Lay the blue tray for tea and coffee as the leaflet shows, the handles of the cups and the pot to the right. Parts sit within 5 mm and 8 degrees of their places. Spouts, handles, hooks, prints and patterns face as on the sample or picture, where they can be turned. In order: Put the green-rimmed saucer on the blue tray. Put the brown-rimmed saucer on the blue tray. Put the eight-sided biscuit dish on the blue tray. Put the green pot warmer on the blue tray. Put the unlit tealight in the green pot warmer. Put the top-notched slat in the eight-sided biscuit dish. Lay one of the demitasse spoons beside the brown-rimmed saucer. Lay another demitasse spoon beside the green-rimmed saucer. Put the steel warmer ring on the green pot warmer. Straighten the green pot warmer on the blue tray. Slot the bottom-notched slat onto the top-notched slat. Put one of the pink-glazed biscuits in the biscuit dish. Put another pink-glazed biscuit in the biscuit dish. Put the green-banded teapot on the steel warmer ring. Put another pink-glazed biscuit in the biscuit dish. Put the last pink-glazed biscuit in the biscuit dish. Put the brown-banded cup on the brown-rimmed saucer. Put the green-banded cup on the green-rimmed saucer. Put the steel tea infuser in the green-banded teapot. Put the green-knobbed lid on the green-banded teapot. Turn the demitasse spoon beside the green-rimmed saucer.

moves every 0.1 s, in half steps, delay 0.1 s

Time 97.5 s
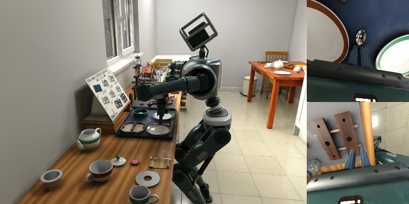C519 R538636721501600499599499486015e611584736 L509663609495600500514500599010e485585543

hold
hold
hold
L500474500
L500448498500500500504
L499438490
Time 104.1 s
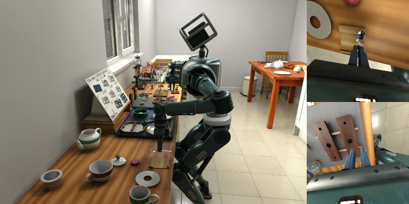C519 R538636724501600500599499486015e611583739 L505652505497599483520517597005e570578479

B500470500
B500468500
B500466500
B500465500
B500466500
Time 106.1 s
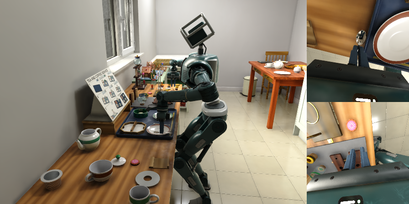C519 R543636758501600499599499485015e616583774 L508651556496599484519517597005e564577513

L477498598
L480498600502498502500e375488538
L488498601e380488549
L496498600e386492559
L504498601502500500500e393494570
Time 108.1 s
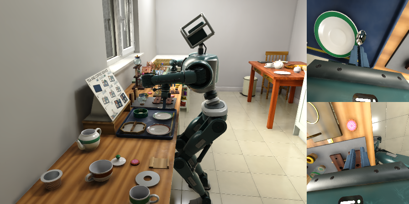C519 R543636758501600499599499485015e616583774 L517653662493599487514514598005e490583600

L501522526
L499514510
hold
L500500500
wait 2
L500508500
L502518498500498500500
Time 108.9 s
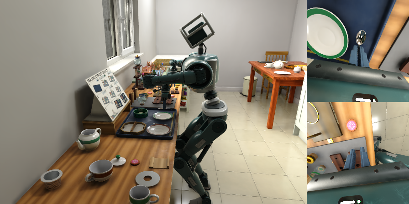C519 R543636758501600499599499485015e616583774 L518656667493599488514513598005e491586607

L502524498
L500522500502500502500
L500518500
L500512500500500500500
L500508500
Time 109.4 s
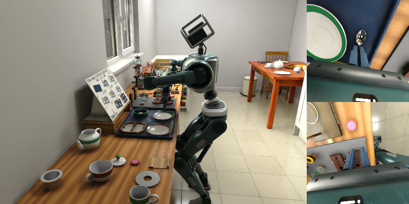C519 R543636758501600499599499485015e616583774 L518662667492599488513513598005e492588607

hold
L500500500
hold
L500500500500500500510
L500500500500500500509
hold
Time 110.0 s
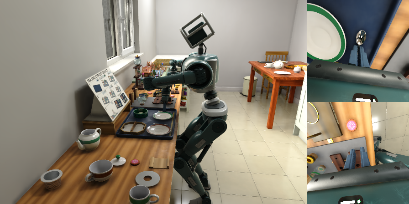C519 R543636758501600499599499485015e616583774 L518662667493599488513513598007e492589608

hold
hold
hold
L500476498
L499452492500498500539
L497448473500496500500
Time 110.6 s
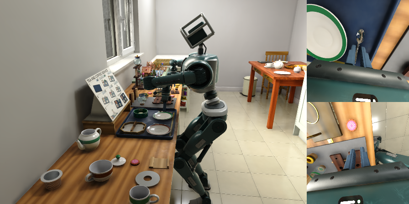C519 R543636758501600499599499485015e616583774 L518659667493599488513513598014e492588607

L495458453500492500500
L492472427502486500500
L491486406502482498500
L490496396502480498500
L490500394500480498500
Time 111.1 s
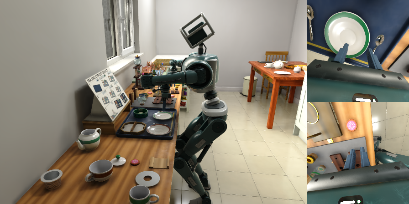C519 R543636758501600499599499485015e616583774 L516651649494599489502511599053e489582591

L490500394500482498500
L488500396500482500500
L484500397500480500500
L479500399502480498500
L474502398502480498500
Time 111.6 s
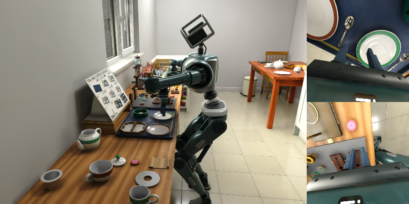C519 R543636758501600499599499485015e616583774 L513651620497599490484510598053e496579559

L467502400500480500500
L472500398500482500500
L478500397500482500500
L486500396502482500500
L494502395502482500500
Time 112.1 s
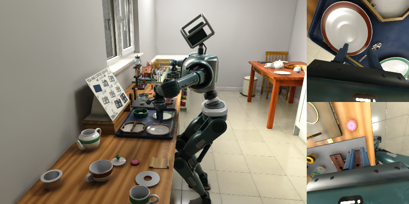C519 R543636758501600499599499485015e616583774 L506651593499600491467508594053e519577529

L504502396500482500500
L512500395500480500500
L510500396500480500500
L506502396502480500500
L498502395502480500500e600502489
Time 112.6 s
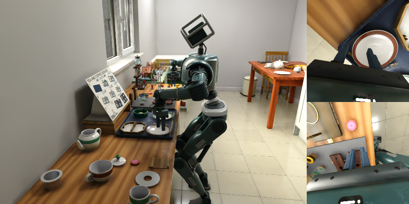C519 R543636758501600499599499485015e616583774 L508651565501600493451506587053e552576515

L494500395500480500500e581508495
L490500396500480500500
L490500394502480500500
L490502394502482500500
L488502396500482500500e524506503
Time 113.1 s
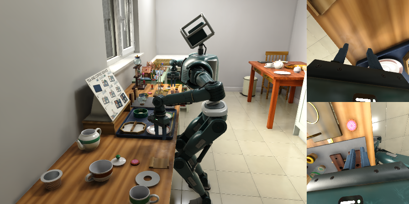C519 R543636758501600499599499485015e616583774 L507651536502600496435504576053e572576513

L488500394500480502500
L488500394502480502500
L490500394502480500500
L488500396500480500500
L488500396500482502500e476504497
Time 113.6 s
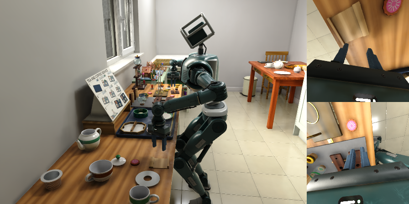C519 R543636758501600499599499485015e616583774 L504652508502600498423502563053e575576514

L488502396500482502500e472506499
L488502394500480502500e460502497
L488500394500480500500e448496500
L490502394500480500500e437498503
L490502398502482502500
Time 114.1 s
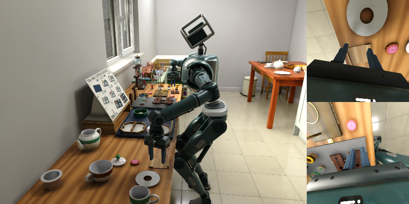C519 R543636758501600499599499485015e616583774 L501652480501600500413501549053e566577513

L490502412500484502500
L492500431498486500500
L494500461
L498500486
hold
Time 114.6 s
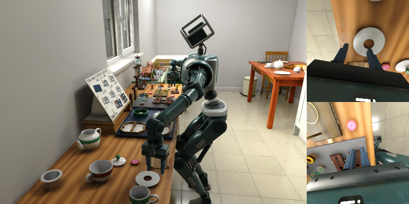C519 R543636758501600499599499485015e616583774 L499652462500600501408500538053e547576516

hold
L496514500500500502500
L494530499
L494538499
L496536500
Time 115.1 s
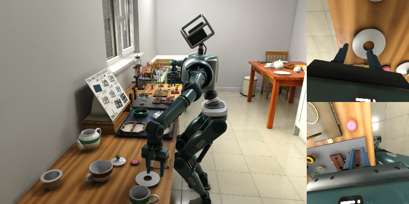C519 R543636758501600499599499485015e616583774 L498656462500600501408499538053e544577516

L498532500
L500528500
L500522500
L500516500
hold
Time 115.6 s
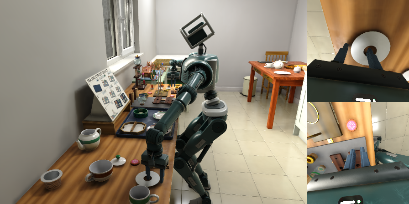C519 R543636758501600499599499485015e616583774 L498664462500600501408499538053e539582519

hold
L500500500
hold
L500502500500500500478
hold
hold
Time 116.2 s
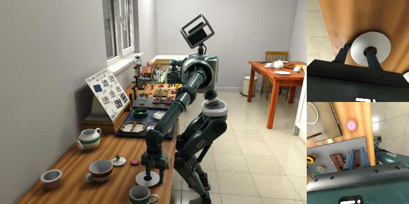C519 R543636758501600499599499485015e616583774 L498665462499600501408499538046e538582519

hold
hold
hold
L500498500500500500492
hold
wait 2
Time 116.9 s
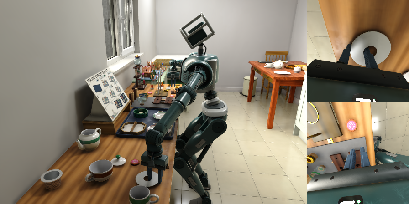C519 R543636758501600499599499485015e616583774 L498665462500600501408499538037e538582519

L500500500
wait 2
L500474502
L501450510
L498446534
L495454558
L493468582
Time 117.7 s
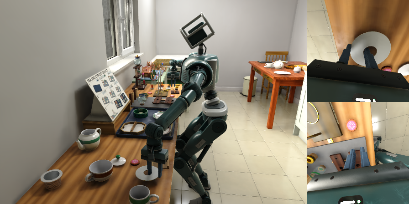C519 R543636758501600499599499485015e616583774 L498657465500600501408499538037e547577516

L491482600
L489490611
L491492614
L491494612
L491494612
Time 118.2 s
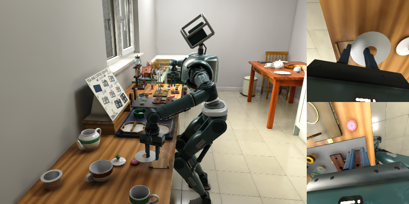C519 R543636758501600499599499485015e616583774 L495652491499600500408500538037e564576513

L489494611
L491494612
L491494612
L491494612
L489494611
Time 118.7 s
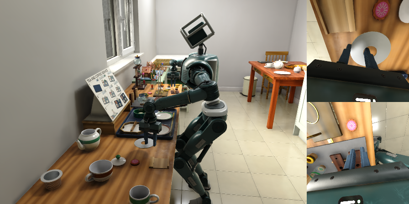C519 R543636758501600499599499485015e616583774 L493650521500600499408500538037e565575513

L489492610
L491492610
L491492610500502500500
L491494612
L491494612
